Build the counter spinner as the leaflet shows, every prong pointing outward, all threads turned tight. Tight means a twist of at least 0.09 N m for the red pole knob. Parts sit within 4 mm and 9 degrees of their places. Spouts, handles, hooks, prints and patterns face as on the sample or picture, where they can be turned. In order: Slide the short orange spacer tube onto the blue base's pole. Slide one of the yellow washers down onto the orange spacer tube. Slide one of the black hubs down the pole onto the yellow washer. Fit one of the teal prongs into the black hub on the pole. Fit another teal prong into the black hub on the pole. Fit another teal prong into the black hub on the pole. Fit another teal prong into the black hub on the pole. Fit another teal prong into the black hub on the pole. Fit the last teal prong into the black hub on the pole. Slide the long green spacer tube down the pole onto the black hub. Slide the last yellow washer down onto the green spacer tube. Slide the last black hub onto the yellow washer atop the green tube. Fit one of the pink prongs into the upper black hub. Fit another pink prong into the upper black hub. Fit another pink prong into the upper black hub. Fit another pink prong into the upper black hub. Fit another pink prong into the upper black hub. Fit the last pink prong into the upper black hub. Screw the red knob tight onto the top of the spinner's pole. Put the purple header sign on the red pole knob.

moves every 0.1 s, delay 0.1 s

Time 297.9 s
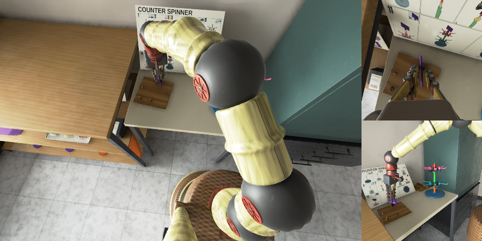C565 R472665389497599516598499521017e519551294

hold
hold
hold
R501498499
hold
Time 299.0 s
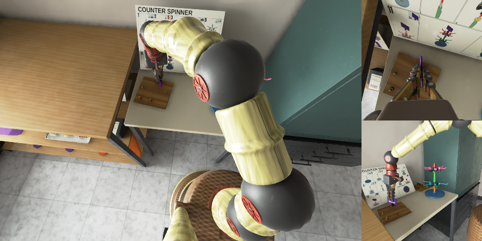C565 R472665389497599516598499521004e519551294

R502486499
R504478497
R512469494
R521464489
R529462485500498500500
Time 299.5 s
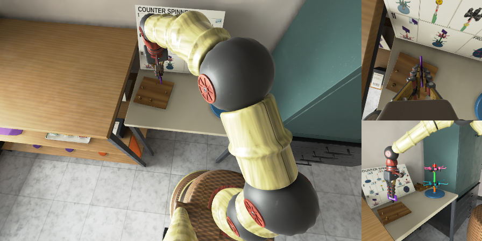C565 R474657388497599517598499521004e522548290

R533463482500496500500
R536464481500492500500
R536464481499487499500
R536464481499484499500
R536465480499483499500
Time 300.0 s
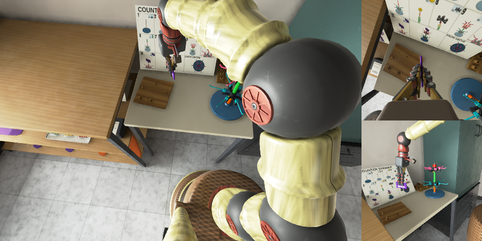C565 R491638380494598517595500533004e534537276

R536465480499483499500
R537465480500483500500
R539466482500483500500
R541467483499482499500
R542469485499482499500
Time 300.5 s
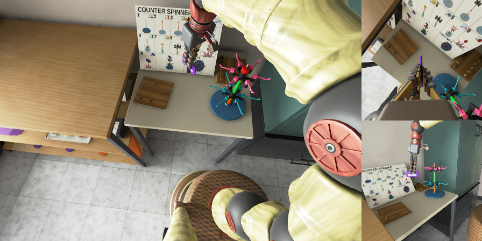C565 R510620370489598514580500560004e544530261

R543471485499483499500
R545472486500483499500
R546473487500482499500
R547476489500482499500
R548477490499483499500
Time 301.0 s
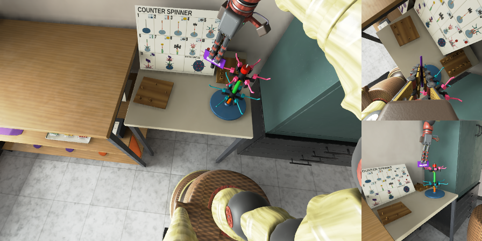C565 R533605363485598509556500583004e549527252

R547480490499485499500
R544482491500488499500
R537486492500493499500
R528490494
R517495497
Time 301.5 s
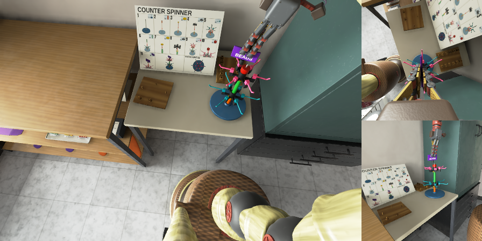C565 R556595359483598506535501594004e551526251

R509498498
hold
hold
R501498499
hold
hold
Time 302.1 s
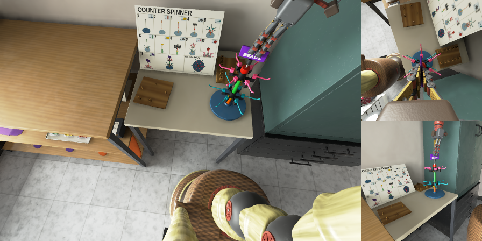C565 R560594358484599505535501594004e552526251

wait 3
R501499499
R501500499
R501502499
R501503498500500501500
R501505498
R501507498
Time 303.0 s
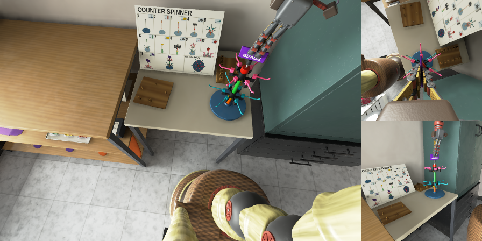C565 R561595358483599505535501594004e552526251

R500509498
R500510498
R501512497
R501512496500500500500
R501514496
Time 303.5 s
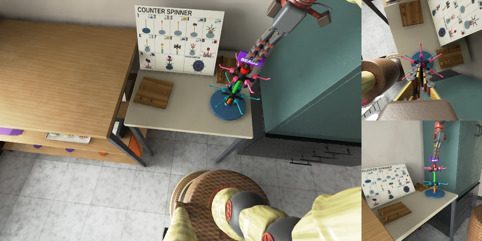C565 R561600358483598506535501594004e552527251

R501518497
R501519497
R500520497
hold
hold
hold
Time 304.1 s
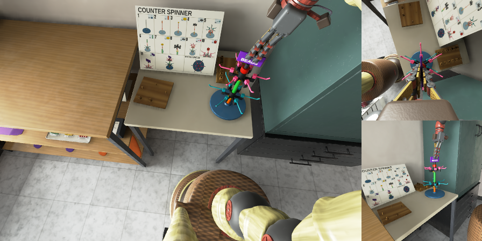C565 R561600359483598508535499594004e552527251

R501518498
R501516498
R501510498
R501504498
R501501498
R501499498499500499512
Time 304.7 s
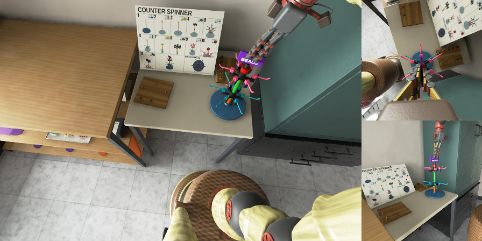C565 R561600358483598506535501594004e552527252

hold
hold
hold
R501498498
hold
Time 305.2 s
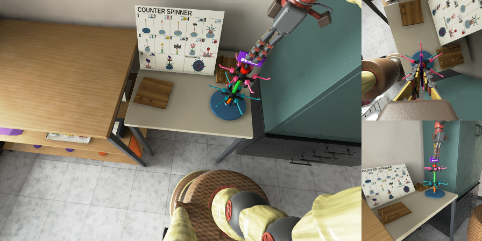C565 R561600358483598505535501594011e552527251

hold
hold
R500497499
R500494499
R501488498
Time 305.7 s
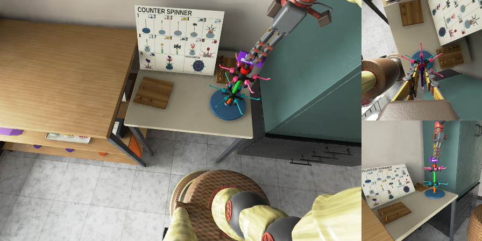C565 R561600358483599505535501594018e552527251

R501481497
R501474494
R500470489
R499472476
R497477465500500500532
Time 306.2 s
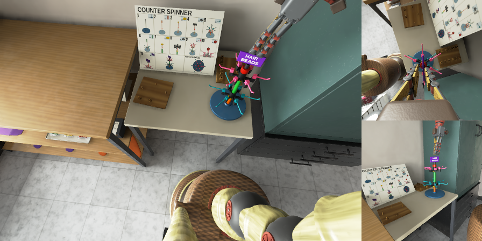C565 R560589355484599505535501594018e552526249

R497482464
R498487471
R500493483
R501497493
R501499497
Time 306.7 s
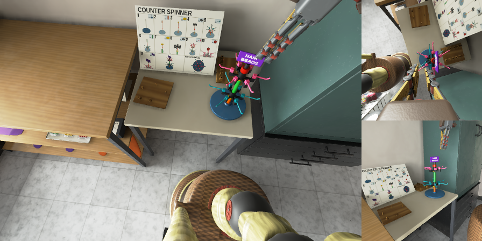C565 R559581341484598506535500594019e549525236

hold
hold
hold
hold
hold
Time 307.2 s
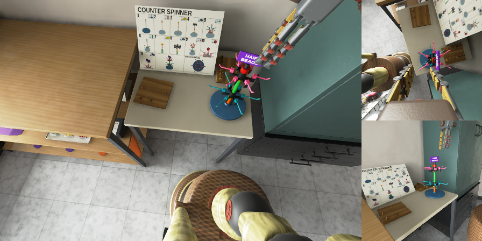C565 R559581340484599505535501594050e549525235

hold
hold
hold
hold
hold
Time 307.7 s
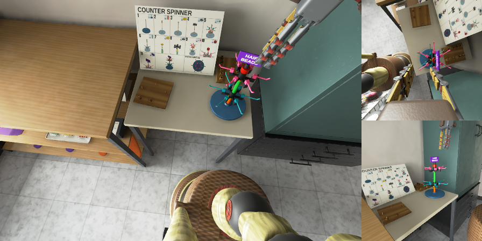C565 R559581341484599505535501594050e549525235

hold
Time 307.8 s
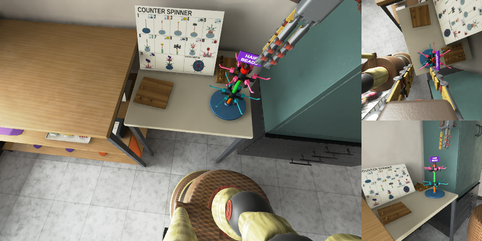C565 R559581341484599505535501594050e549525235

R501499498
hold
hold
hold
hold
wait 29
done
